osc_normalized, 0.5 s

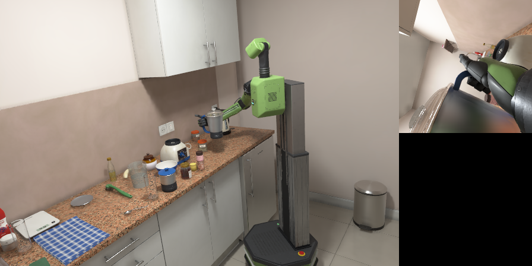R 406 -321 1169, 2 94 33, 100 0 -8, 0, tips 65 95 79, 22 40 62, 5 41 57, -12 44 54. Base. Camera 776 1756 1703, -15 -95 -29, -98 19 -11

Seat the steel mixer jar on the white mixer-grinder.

[0.637, -0.165, 0.098, -0.015, -0.008, -0.589, 1.00, 0.000, 0.000, 0.000, 0.000, 0.000, 0.000, 0.000, 0.000, 0.000, 0.000, 0.000, 0.000, 0.000, 0.000, 0.000]
